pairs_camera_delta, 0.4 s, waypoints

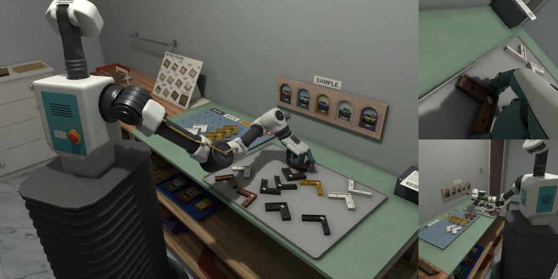R 366 104 1307, 9 88 46, 83 19 -53, 69, tips 15 6 125, 24 90 126, 6 90 125, -10 40 62, -21 39 56. Base. Camera 754, -6 -88 -47

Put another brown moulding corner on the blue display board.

position x=-1 y=-12 z=-6 grip=-15 thumb thumb_x=+2 thumb_y=+35 thumb_z=-5 index index_x=-1 index_y=-18 index_z=-1 middle middle_x=-1 middle_y=-20 middle_z=-3 ring ring_x=+0 ring_y=+1 ring_z=-5 little little_x=+0 little_y=+1 little_z=-3 | base forward=+0 left=+0 turn_left=+0.0
